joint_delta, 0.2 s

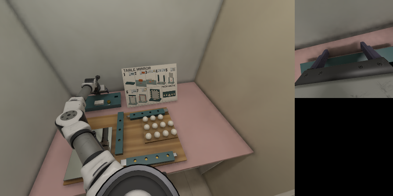R joints -42 84 99 45 91 46 -3, 1007 228 49, 55 0 -83, -2 -100 -1, 100. Torso joints 668. Base. Head -12 44. Camera 251 -17 662, 70 -14 -70, -20 -98 0

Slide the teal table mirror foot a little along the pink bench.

R509489501482500490508500
